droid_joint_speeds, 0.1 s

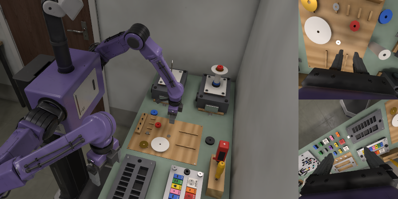R joints 159 79 48 123 64 134 -170, 369 -330 373, 0 0 -100, 29 96 0, 94. L joints 132 -10 -3 104 27 -35 -1, 489 227 96, 0 0 -100, -2 100 0, 32. Torso joints 781. Base. Camera 628 -732 1092, -21 72 -66, 96 29 1

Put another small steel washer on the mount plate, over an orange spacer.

[0.00, -0.01, 0.01, 0.00, 0.01, -0.01, 0.01, 0.00, -0.32, -0.09, 0.04, -0.16, -0.01, 0.20, 0.03, 0.66, 0.000, 0.000, 0.000, 0.00]
